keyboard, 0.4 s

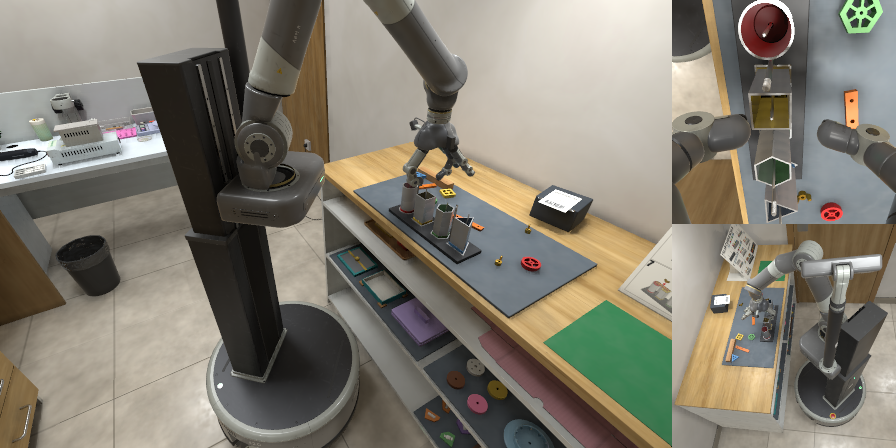R 257 455 852, 1 100 1, 90 -1 43, 48, tips 0 -37 158, 30 124 157, 0 35 160, -30 123 159. Base. Camera 605, -1 58 82, 100 2 0

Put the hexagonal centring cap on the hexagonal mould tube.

> d30 f10 w69 k1 e16 l1 ring 0 1 -1
